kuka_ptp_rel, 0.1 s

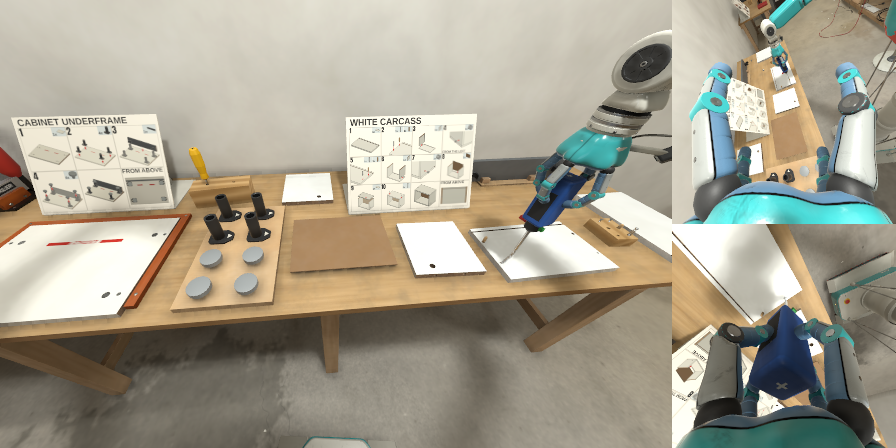R joints 51 52 -55 63 74 -79 -91, 536 -414 228, 1 0 -100, -33 94 0, 34, tips 0 -23 121, 23 0 121, 0 25 122, -24 0 122. L joints 48 53 -8 103 -67 82 -98, 447 191 603, 8 -88 -47, -89 -27 36, 126, tips 0 73 123, 73 0 123, 0 -73 123, -73 0 123. Torso joints 680. Base. Head 2 42. Camera 158 3 481, 74 3 -67, 3 -100 0

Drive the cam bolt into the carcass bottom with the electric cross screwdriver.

R: PTP_REL {A1 -0.03, A2 0.06, A3 0.01, A4 0.16, A5 -0.01, A6 -0.02, A7 0.10}
R: GRIP(19.7)
L: PTP_REL {A1 -0.05, A2 0.04, A3 0.06, A4 0.07, A5 0.03, A6 0.00, A7 0.01}
